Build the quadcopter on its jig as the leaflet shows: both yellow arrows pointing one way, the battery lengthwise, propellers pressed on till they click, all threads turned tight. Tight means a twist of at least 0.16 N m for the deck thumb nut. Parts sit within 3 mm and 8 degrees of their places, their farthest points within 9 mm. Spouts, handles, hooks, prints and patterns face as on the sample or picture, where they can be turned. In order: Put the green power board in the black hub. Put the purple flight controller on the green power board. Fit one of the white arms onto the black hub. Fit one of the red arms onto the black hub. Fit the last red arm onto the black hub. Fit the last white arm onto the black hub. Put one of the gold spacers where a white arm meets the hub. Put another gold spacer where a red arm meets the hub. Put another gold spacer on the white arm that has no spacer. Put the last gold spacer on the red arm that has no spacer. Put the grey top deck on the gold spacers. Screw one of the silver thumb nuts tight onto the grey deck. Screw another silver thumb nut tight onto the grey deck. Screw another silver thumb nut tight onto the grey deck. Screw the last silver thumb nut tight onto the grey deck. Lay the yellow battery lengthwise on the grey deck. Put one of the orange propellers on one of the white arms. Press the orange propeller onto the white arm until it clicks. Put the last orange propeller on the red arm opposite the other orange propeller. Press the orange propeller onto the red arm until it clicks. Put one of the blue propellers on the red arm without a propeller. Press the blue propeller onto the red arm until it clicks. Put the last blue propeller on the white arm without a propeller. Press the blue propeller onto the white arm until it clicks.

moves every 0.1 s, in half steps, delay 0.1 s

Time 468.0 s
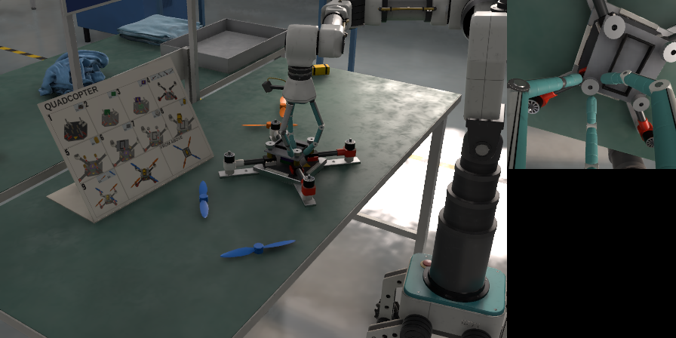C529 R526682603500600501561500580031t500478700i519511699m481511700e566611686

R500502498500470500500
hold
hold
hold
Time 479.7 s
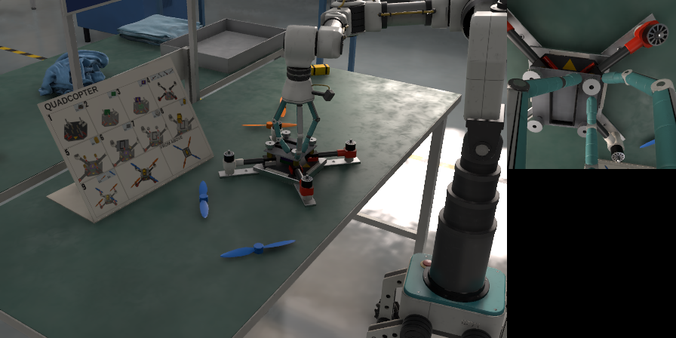C529 R525682603500600500417500445031t500479700i520511699m481511699e566617685

Rt500505500i496498500
Rt500499500i496498500m504498500
Ri496498500m504498500
Ri499500500m504498500
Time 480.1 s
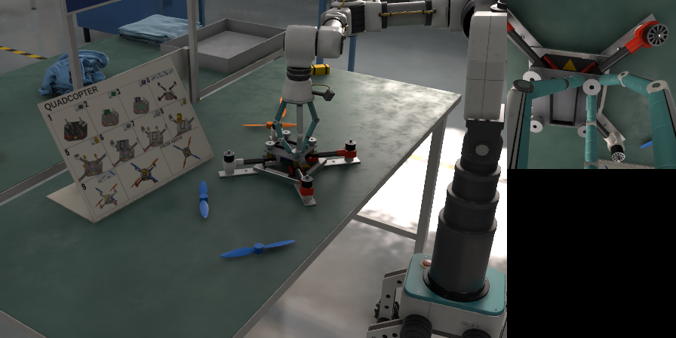C529 R525682603500600500417500445023t500482699i516509700m485508699e566617685

Rt500505499i494497498m505497498
Rt500514496i485491494m515492494
R502500498t500515496i482490493m517490493
Rt500515495i480489492m520489492
R502498498502502500500t500516494i479489491m521488490
R500498498502510500500
R500498498500522500500t500515495i478489491
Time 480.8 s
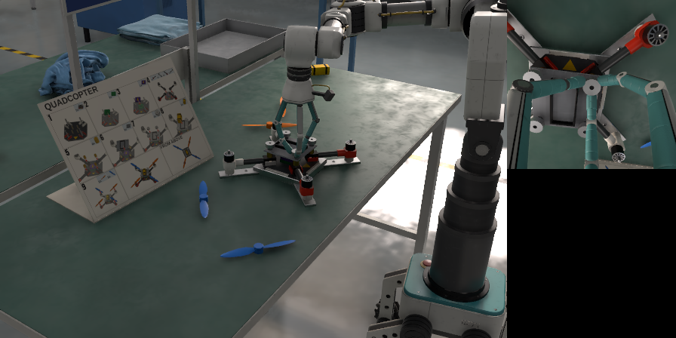C529 R526682603500600500416500445018t500485698i514508699m487508699e566617685

R500498498500534500500m521487491
R500498498500542500500
R500498498500546500500i477491491m520486491
R502498498500544500500t500517494i473491489m522483489
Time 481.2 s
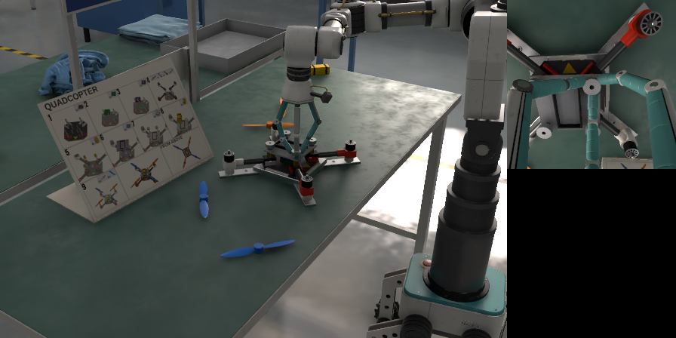C529 R525682603500600500408500462018t500485698i516505699m489509699e566618685

R502498498500538500500t500520493i468492488m524480488
R503498496500528500500t500522492i465492486m525477486
Ri464493485m524476486
R501498496i463494485m523474486
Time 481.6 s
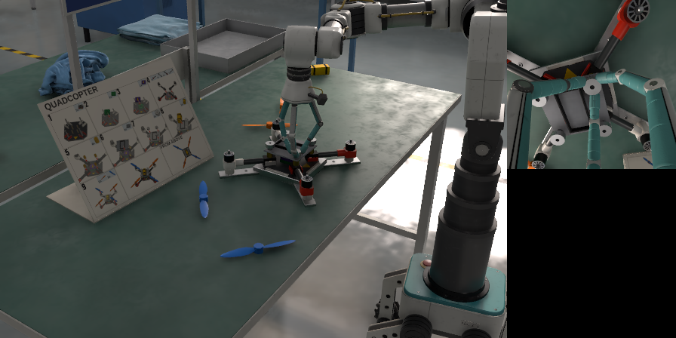C529 R526683603500600500402500481018t500486698i516504699m491511699e567619685

Ri463495486
Ri465491485m522474486
hold
Ri466489485m522473486
hold
Rt500516494i475491490m517479490
Rt500506498i491497497m506493497
Rt500499500i500501500m500501500
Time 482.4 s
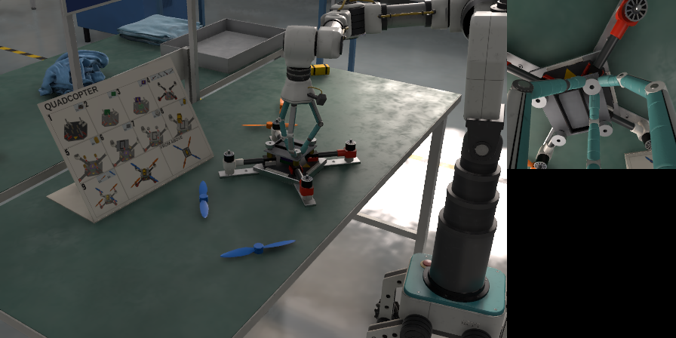C529 R525682603500600500402500482017t500485698i514508699m490511699e567619685

Rt500499500i501501500m499501500
Rt500499500i501501500m498500500
Rt500498500i501501500m498500500
Rt500494500i504503500m493502500
Rt500492500i506504500m490502500
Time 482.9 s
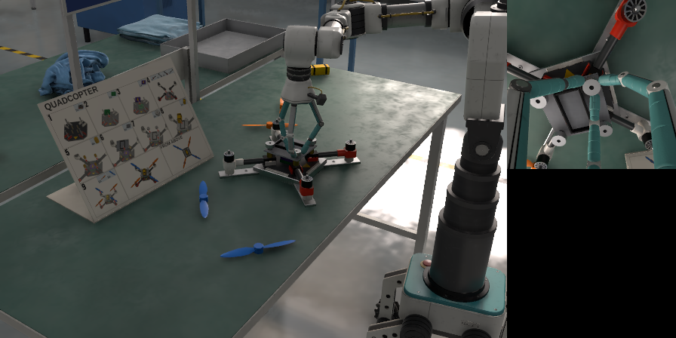C529 R526682603500600500402500483023t500482698i516509699m488513699e567619685

Rt500494501m492501500
Ri503501500m496499500
hold
hold
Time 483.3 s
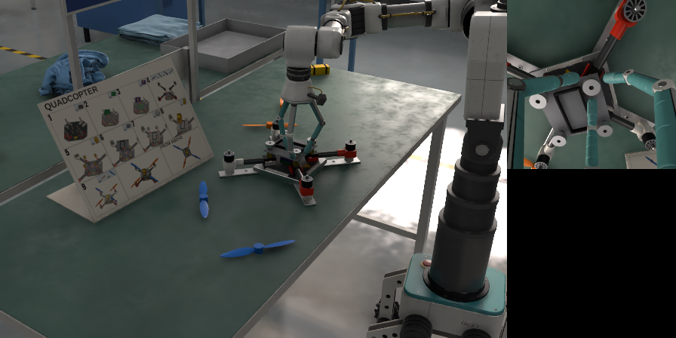C529 R526682603500600500401500483039t500474699i522513699m478513699e567619685

R502488498t500494500i506503500m494503500
R502478500t500491500i508505500m492504500
R503462505
R505454517
R510462551
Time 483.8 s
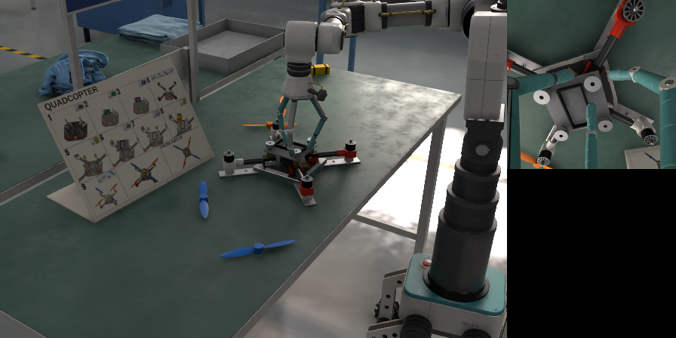C529 R526679603500600500401500483056t500465699i530517699m470517699e566617685

R518476590
R525490626500498500500e535498619
R531494649
R535498660
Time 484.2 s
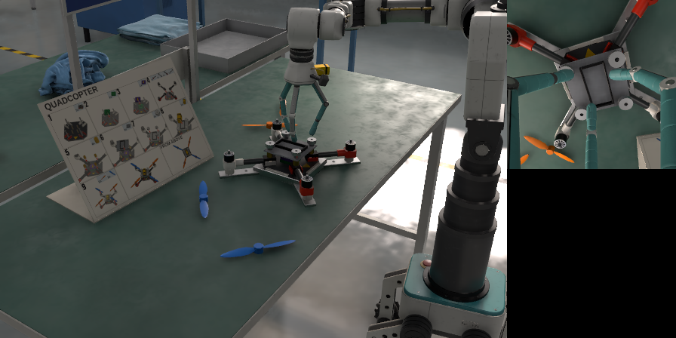C529 R528675618500600500402500482057t500465699i530518699m470517699e569616697

R536498665502498500500
R534498664502498498500
R534498662
R532498662500498498500
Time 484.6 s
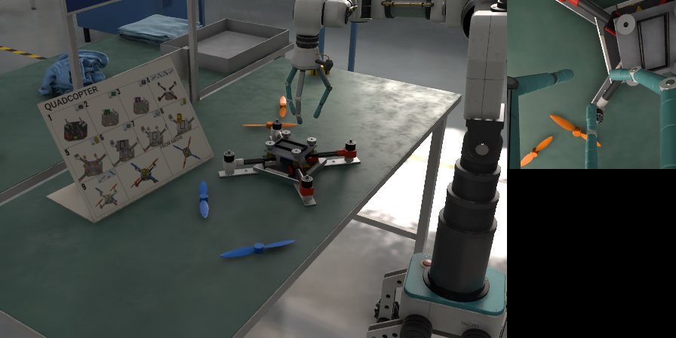C529 R533675646499600500402499481057t500465699i530518699m470517699e580617721

R532498662
R532496664502498500500e605494603
R534496662e611490596
R534498662502498498500
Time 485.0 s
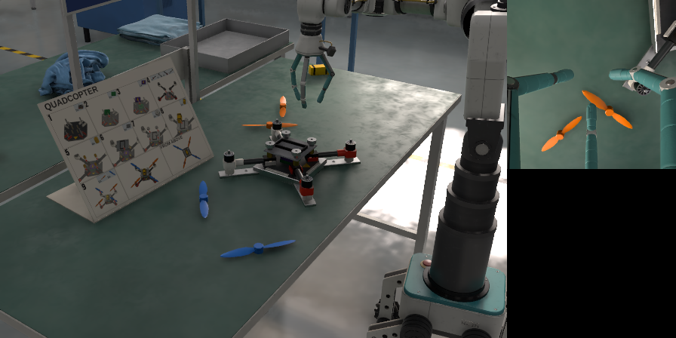C529 R538675674499600500402499480057t500465699i530518699m470517699e596617740

R534498662
R532498662500498498500
R532496662
R532496664502498500500
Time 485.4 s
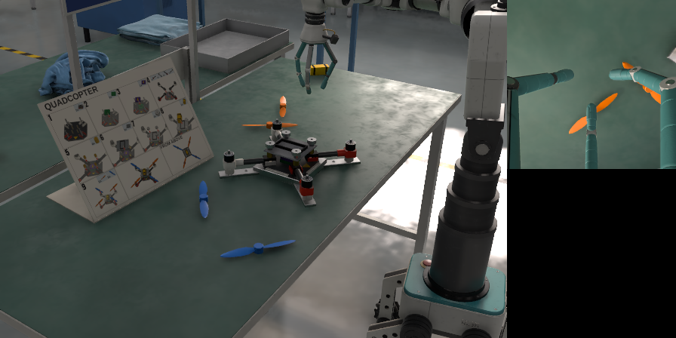C529 R544675701500600500402500479057t500465699i530518699m470517699e615616753

R532496664502498500500e602488541
R534498664502498500500
R534496662502498500500
R534496662
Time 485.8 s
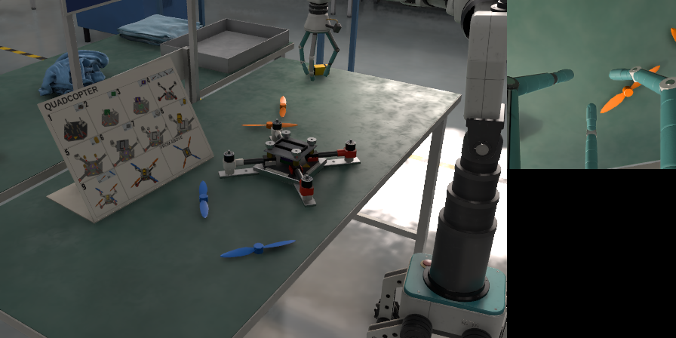C529 R549675729500600500402500478057t500465699i530518699m470517699e632615761

R534496664502498500500
R532496664
R534496664502498500500e547492508
R534498662e536492505
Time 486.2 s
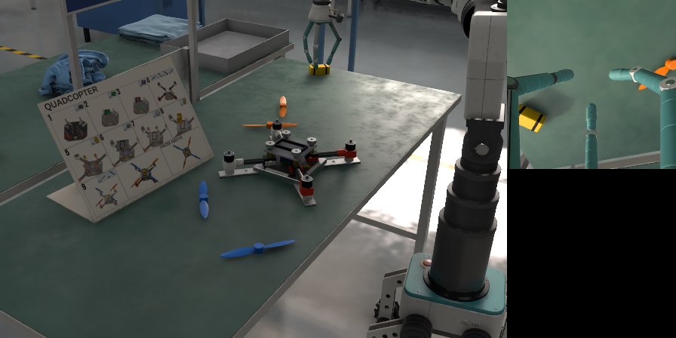C529 R554675756500600500403499477057t500465699i530518699m470517699e644614764

R534498662502498500500e520490504
R532506662e510496502
R532518662502498500500
R531538649
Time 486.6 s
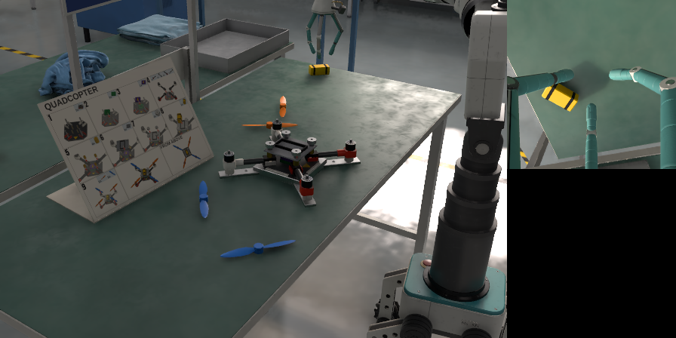C529 R559675784500600499403500476057t500465699i530518699m470517699e649612765

R529556628
R520554590
R513538554504498499500
R506518522
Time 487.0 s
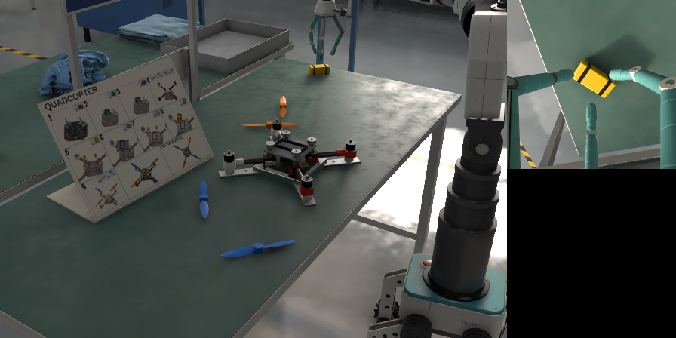C529 R563684805500600499403500476057t500465699i530518699m470517699e647614764

hold
hold
hold
hold
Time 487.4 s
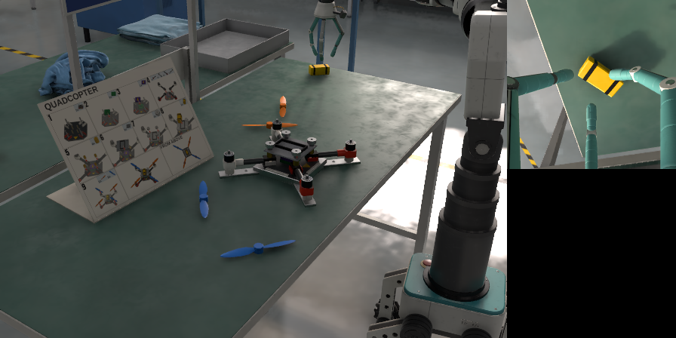C529 R563686807500600501403500475057t500465699i530518699m470517699e646615764

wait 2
R501494496
R501494494
hold
R501496496
hold
